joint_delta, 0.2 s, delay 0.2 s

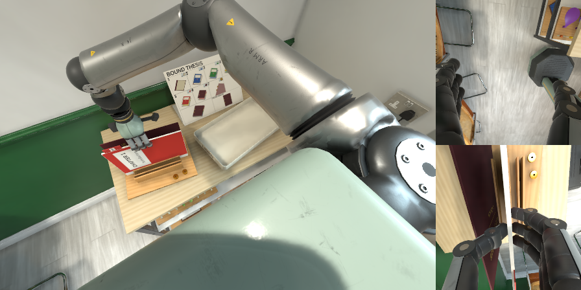R joints 103 -1 -116 77 -68 18 -2, 556 31 1015, 0 -1 -100, -99 17 0, 0, tips 0 -7 142, 23 11 146, 0 11 145, -23 11 145. L joints 138 11 120 107 39 35 -121, 389 580 1131, 0 0 -100, 0 -100 0, 126, tips 0 76 145, 23 -74 147, 0 -74 147, -23 -74 147. Torso joints 840. Base. Head -32 58. Camera 115 -33 1552, 44 -28 -85, -52 -85 0

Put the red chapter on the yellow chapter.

R561633514648480495500499t500520489i500487495m500489496r500489496 L499500501501500498500500 T501 B500500500 E501500
